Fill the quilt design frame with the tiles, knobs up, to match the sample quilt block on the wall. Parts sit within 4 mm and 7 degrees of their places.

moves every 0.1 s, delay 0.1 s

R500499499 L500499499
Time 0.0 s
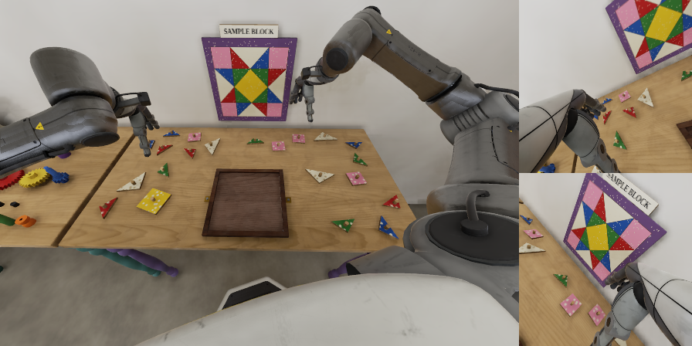C551 R536584388500600500471500596103t509490633i525612635m507613635r489613631e619556326 L421585349500600500529500404104t509510633i525388635m507387635r489387631e360558271 E483551

hold
L500500499
Re499499501 Le500500500
Re499497500 Le500498499
hold
R499500498e499495500 L499500498e500497498
Re500494500 Le500497498
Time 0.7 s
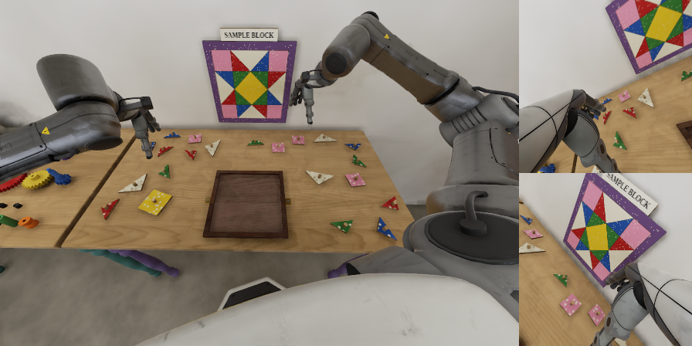C551 R536587388500600500471500596103t509490633i525612635m507613635r489613631e619558325 L421587349500600500529500404104t509510633i525388635m507387635r489387631e360560271 E483551

Re500492499 L500499499e500494498
Re500494499 Le501495498
R500499499e500492499 Le501494498
Re500491499 Le501494498
Re499491499 Le501494497
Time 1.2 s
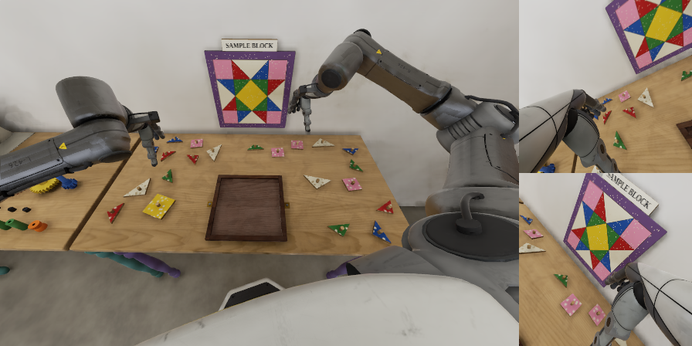C551 R536595388500600500471500596103t509490633i525612635m507613635r489613631e620561324 L421596349500600500529500404104t509510633i525388635m507387635r489387631e360565270 E483551

Re499490499 Le501492497
Re499490499 Le501493497
Re499491499 Le501494497
Re499492499 Le502494497
Re498491499 Le502493497
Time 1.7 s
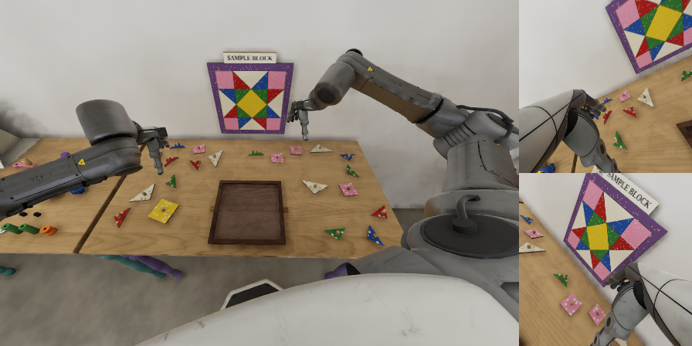C551 R536606388500600500471500596103t509490633i525612635m507613635r489613631e620565323 L421606349500600500529500404104t509510633i525388635m507387635r489387631e360571268 E483551

Re498490499 Le502492497
Re498490499 Le502492497
Re498491499 Le502492497
Re498491499 Le502492497
Re498491499 Le502492497
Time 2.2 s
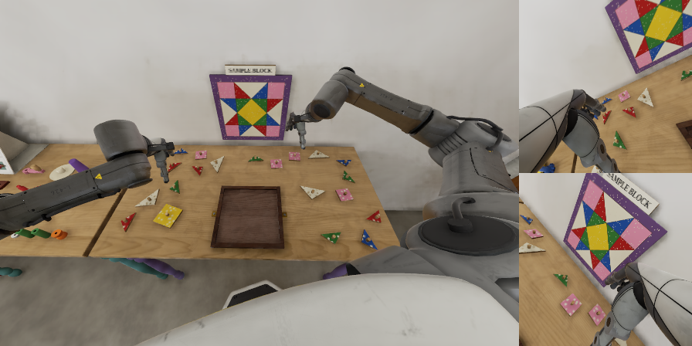C551 R536616388500600500471500596103t509490633i525612635m507613635r489613631e620571321 L421617349500600500529500404104t509510633i525388635m507387635r489387631e361577266 E483551

Re497492499 Le503493497
Re497492499 Le503492497
Re497491499 Le503491497
Re497491499 Le503491497
Re497491499 Le503491497
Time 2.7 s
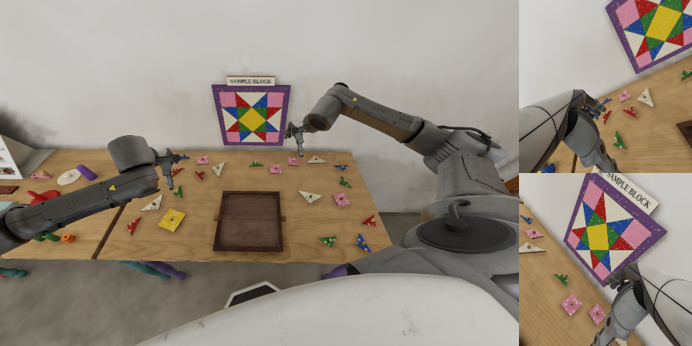C551 R536627388500600500471500596103t509490633i525612635m507613635r489613631e620576320 L421627349500600500529500404104t509510633i525388635m507387635r489387631e362583264 E483551

R500498498e497492499 Le503492497
Re497494499 L500499498e503494498
Re497496500 Le502496499
Re497497501 Le502497500
hold
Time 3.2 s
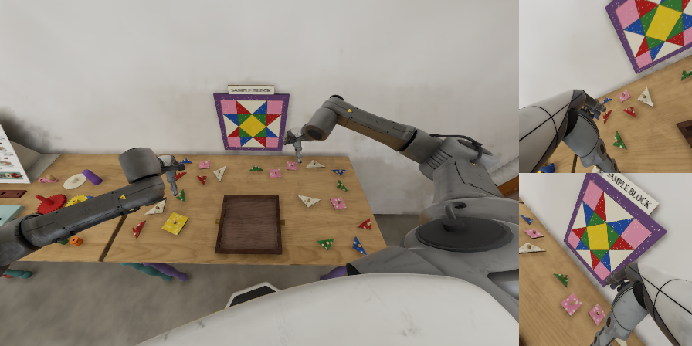C551 R536635387500600500471500596103t509490633i525612635m507613635r489613631e620580319 L421635349500600500529500404104t509510633i525388635m507387635r489387631e363588262 E483551

R500498499e497499501 L499498499e501498500
hold
L500498499
hold
R499498499
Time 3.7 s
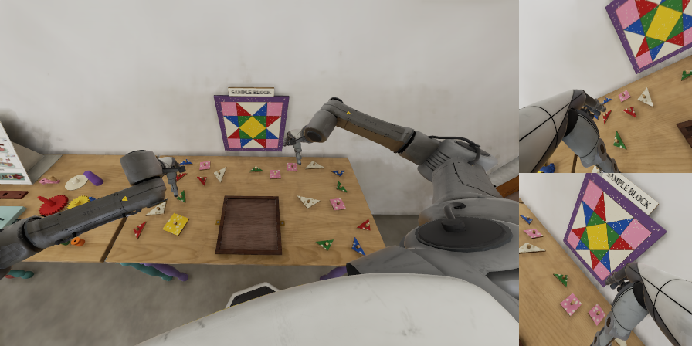C551 R536637387500600500471500596103t509490633i525612635m507613635r489613631e619581319 L421637349500600500529500404104t509510633i525388635m507387635r489387631e363589262 E483551

hold
hold
B502502491
B505505475
B509509458
B511512445
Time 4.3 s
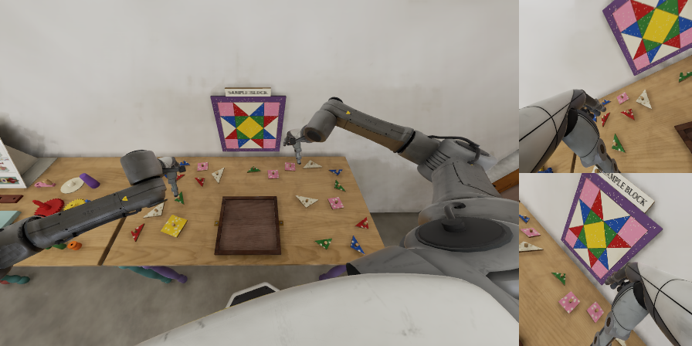C551 R536637388500600500471500596103t509490633i525612635m507613635r489613631e619581319 L421637349500600500529500404104t509510633i525388635m507387635r489387631e363589262 E483551

B513513438
B513513437
B512511444
B509509456
B506505473
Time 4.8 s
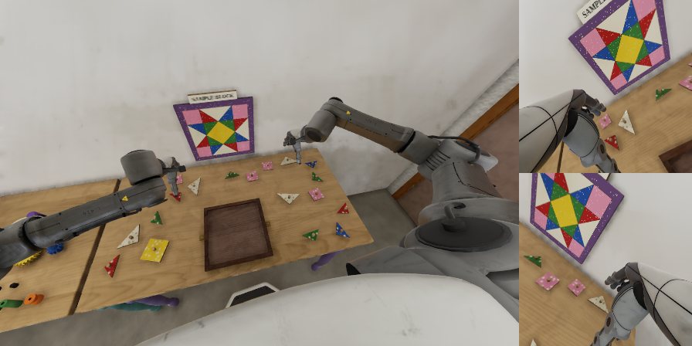C551 R536637387500600500471500596103t509490633i525612635m507613635r489613631e620581318 L421637349500600500529500404104t509510633i525388635m507387635r489387631e364589262 E483551

hold
hold
hold
hold
hold
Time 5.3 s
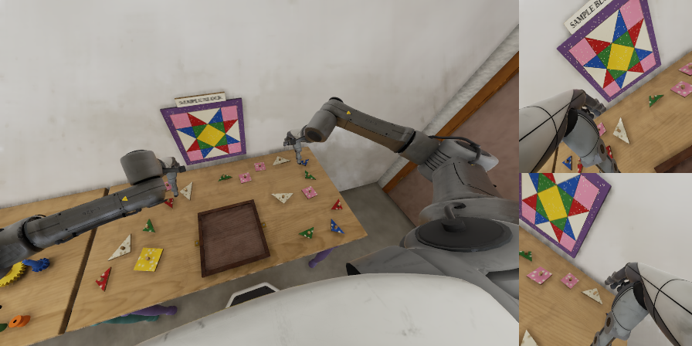C551 R536637387500600500471500596103t509490633i525612635m507613635r489613631e619581319 L421637349500600500529500404104t509510633i525388635m507387635r489387631e363589262 E483551

hold
Lr500501500
Lr499519501
Lr499551488
Li501500500r500565456
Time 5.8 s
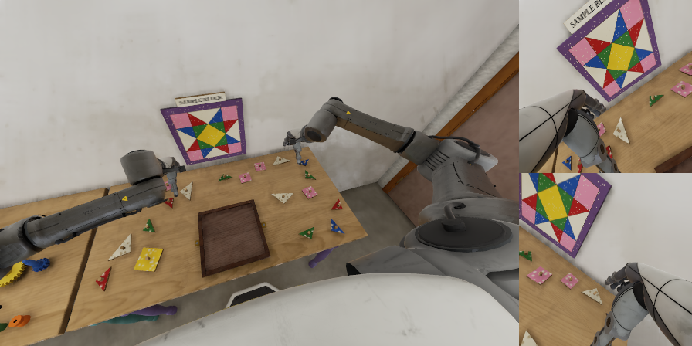C551 R536637387500600500471500596103t509490633i525612635m507613635r489613631e619581319 L421637349500600500529500404104t509510633i525388635m507387635r488392632e363589262 E483551

Lr501544446
Lr502516460
Lr501502484
Lr501501493
Lr500500495
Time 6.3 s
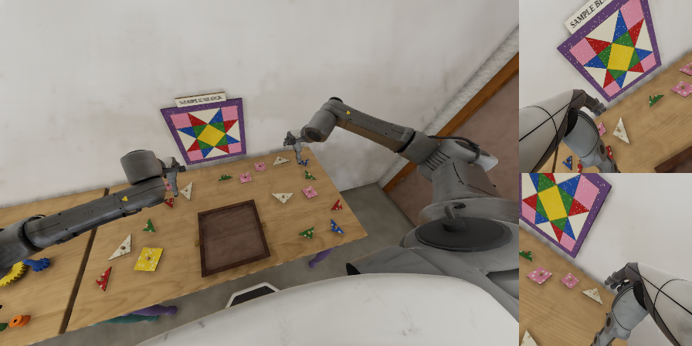C551 R536637387500600500471500596103t509490633i525612635m507613635r489613631e619581319 L421637349500600500529500404104t509510633i526388635m507387635r489457576e363589262 E483551

Rr500499500 Lr500499497
Rr499481501
Rr499449488
Ri501500500r500435456
Rr501455447
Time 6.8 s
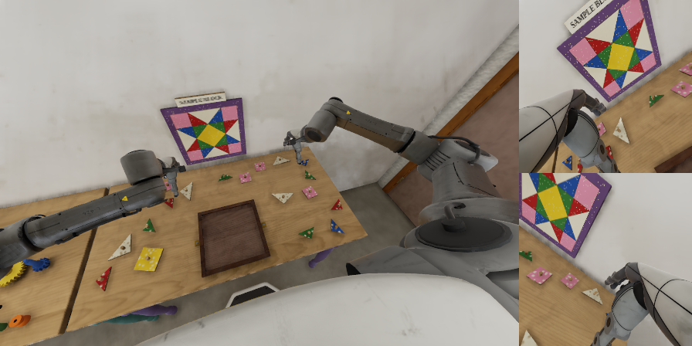C551 R536637387500600500471500596103t509490633i525612635m507613635r488588631e619581319 L421637349500600500529500404104t509510633i526388635m507387635r489456571e363589262 E483551

Rr502484460
hold
Rr501499493
Rr500501495 E501500
E516505
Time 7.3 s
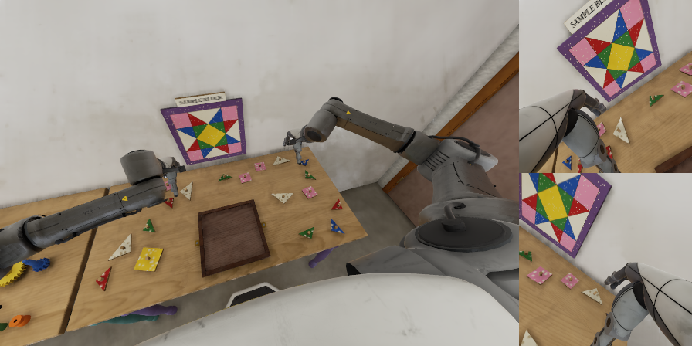C551 R536637387500600500471500596103t509490633i526612635m507613635r490542575e619581319 L421637349500600500529500404104t509510633i526388635m507387635r489456571e363589262 E483551

E541513
E565521
E572524
E557519
hold
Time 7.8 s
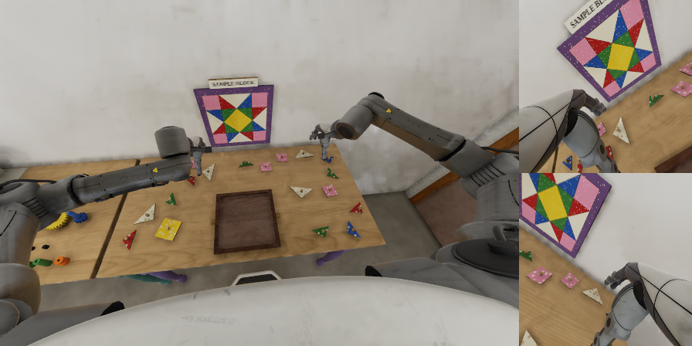C555 R568635377500600500492500600103t509490633i526612635m507613635r489544571e635579293 L448636364500600500508500400104t509510633i526388635m507387635r489456571e373587291 E495555

hold
hold
hold
hold
hold
R507508489t500503501i500499500m500499500
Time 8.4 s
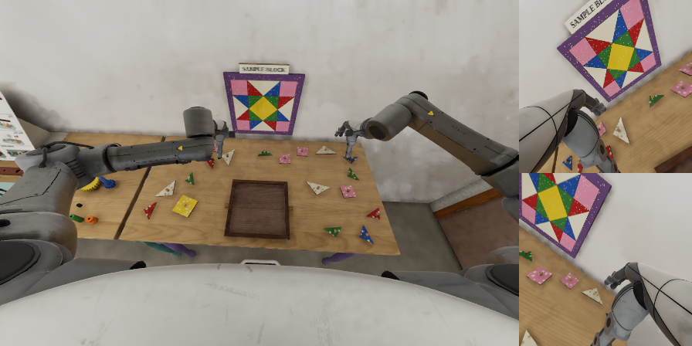C557 R585635369500600500503500600103t509490633i526612635m507613635r489544571e642579277 L463635370500600500497500400104t509510633i526388635m507387635r489456571e381587306 E502557

R515515480t501506501i500495501m500496500
R520515475t501509500i500492500m500493500
R520510475t502510500i500491500m500490500
R517507479t502509500i500491500m500489500
R511506484t502510500i500491500m500489500
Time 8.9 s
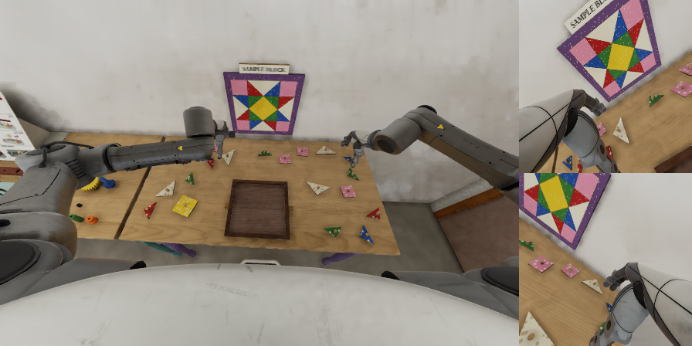C557 R592641360500600500503500600088t510500634i526603635m506605635r489544571e646577267 L463635370500600500497500400104t509510633i526388635m507387635r489456571e381587306 E502557

R505503492t502510500i500490500m500490500
R501500497t502511500i500489500m500490500
Rt502510500i500489500m500489500
Rt502510500i500489500m500489500
Rt501509500i500489500m500489500
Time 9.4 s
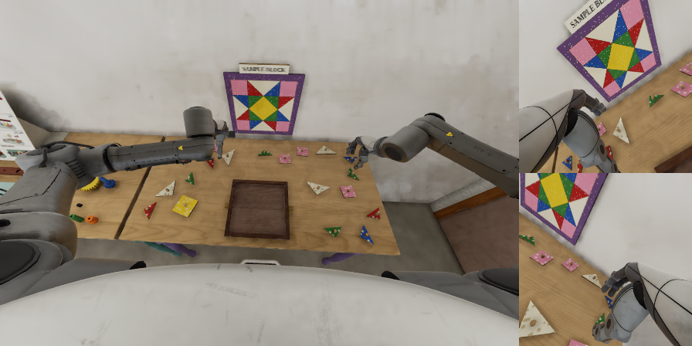C557 R596642356500600500503500600055t513516634i526587636m506588635r489544571e648575263 L463635370500600500497500400104t509510633i526388635m507387635r489456571e381587306 E502557

Rt501509500i500489500m500489500
Rt501508500i500495500m500495500
R499498498t500502500i500496500m500495500
Rt500502500
Rt500504499i500495499m500496499r500500499
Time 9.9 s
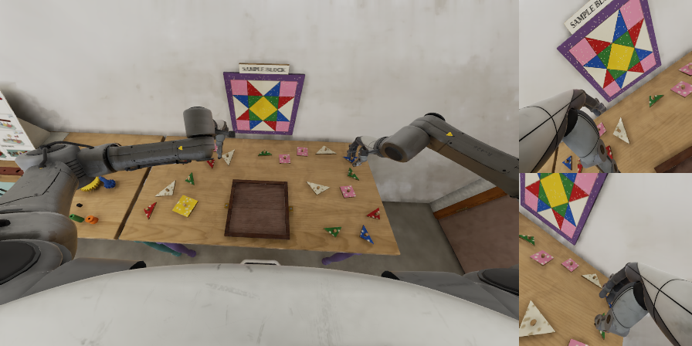C557 R596642356500600500503500600030t515528634i526574636m506574635r489544571e648575263 L463635370500600500497500400104t509510633i526388635m507387635r489456571e381587306 E502557

Rt500500501i500499500m500499500r500499500
Rt500501500
R498499498i500502500
R495500497500501503500
R487502495499502508500r500501500
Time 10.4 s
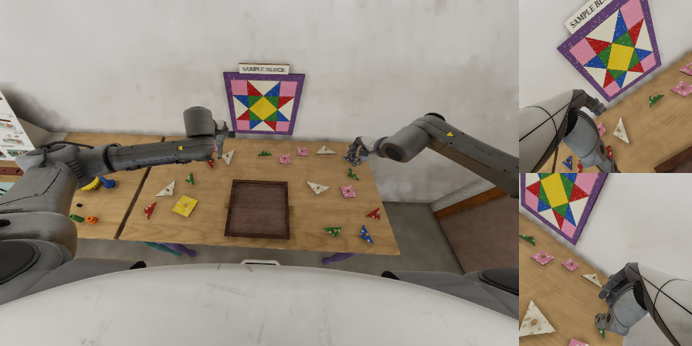C557 R595642356499600500504500600026t515530634i526572635m506572635r489543571e648575263 L463635370500600500497500400104t509510633i526388635m507387635r489456571e381587306 E502557

R479504492497504513500
R470505489495507519500e497509501
R463504487493510525500e497509500
R457501487492512530500e496512499
R453496487489516536500e496515497
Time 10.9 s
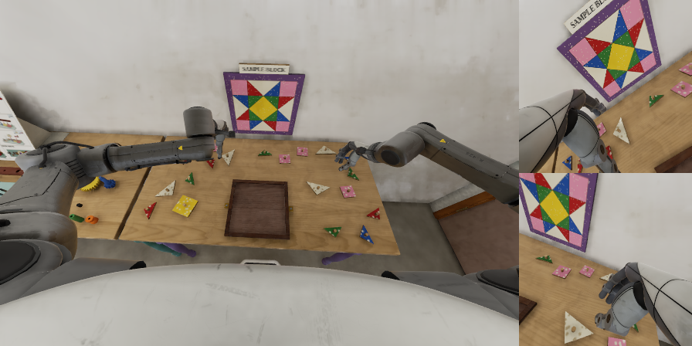C557 R580644351467594494514512598026t515530634i526572635m506572635r489544571e648578262 L463635370500600500497500400104t509510633i526388635m507387635r489456571e381587306 E502557

R451491488486520540500e495518496
R453486491483523544500e494519495
R458480496480527547500e494520493
R467477504476531550500e493521492
R478476511472535552500e492523490
